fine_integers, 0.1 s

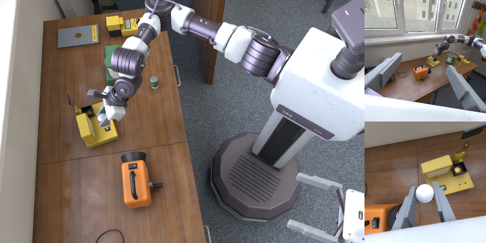R 460 -589 181, 49 -35 -80, -59 -81 0, 32. L 417 56 492, 24 -96 -11, -96 -22 -19, 104. Camera 658 -75 1138, -35 -26 -90, -58 81 -1
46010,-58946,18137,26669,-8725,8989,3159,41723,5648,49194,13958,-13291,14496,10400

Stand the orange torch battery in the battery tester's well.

44683,-64489,16686,26711,-8327,9204,14,41745,5662,49184,13952,-13285,14511,10400
